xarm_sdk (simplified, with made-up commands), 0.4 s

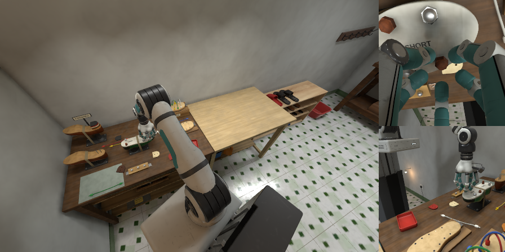R 677 -81 144, 0 0 -100, -100 -9 0, 35, tips 0 -25 147, 24 -8 146, 15 20 146, -15 21 147, -24 -8 146. Base. Camera 2 133 978, 49 -45 -75, -68 -74 0
arm.set_servo_cartesian([677.0, -81.3, 143.6, 180.0, 0.2, -84.6])
arm.set_gripper_position(186)
arm.move_thumb(0.0, -25.3, 146.5)
arm.move_index(24.3, -7.9, 146.3)
arm.move_middle(14.6, 20.2, 146.2)
arm.move_ring(-15.3, 20.7, 146.5)
arm.move_little(-24.0, -7.9, 146.2)
base.move(0.0, 0.0, 0.0)

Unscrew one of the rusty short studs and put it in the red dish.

arm.set_servo_cartesian([677.7, -81.6, 131.8, 180.0, 0.1, -84.4])
arm.set_gripper_position(146)
arm.move_thumb(0.0, -20.7, 146.5)
arm.move_index(20.8, -6.9, 146.3)
arm.move_middle(12.6, 17.2, 146.2)
arm.move_ring(-12.3, 17.2, 146.5)
arm.move_little(-20.5, -6.9, 146.2)
